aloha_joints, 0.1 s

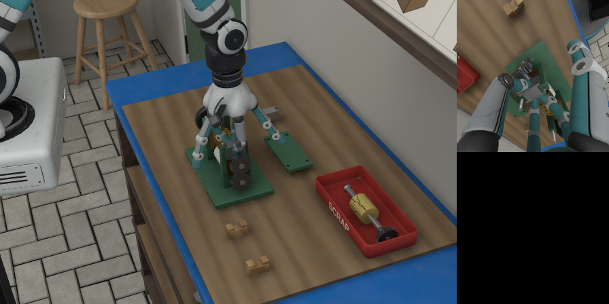R joints -22 34 120 -2 26 -79, 475 165 121, 1 -2 -100, -23 97 -2, 16, tips 0 -18 144, 89 -29 145, 6 14 144, -6 14 144, -95 -31 143. Torso joints 780. Base. Camera 363 -1067 986, 7 81 -58, 99 -12 -6
[-0.387, 0.594, 2.088, -0.043, 0.452, -1.380, 0.10, 0.000, -0.018, 0.144, 0.089, -0.029, 0.145, 0.006, 0.014, 0.144, -0.006, 0.014, 0.144, -0.095, -0.031, 0.143, 0.780, 0.000, 0.000, 0.000]

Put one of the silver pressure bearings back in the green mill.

[-0.387, 0.595, 2.090, -0.042, 0.452, -1.383, 0.01, 0.000, 0.004, 0.130, 0.090, -0.029, 0.145, -0.003, -0.003, 0.132, 0.003, -0.002, 0.132, -0.097, -0.031, 0.141, 0.779, 0.000, 0.000, 0.000]
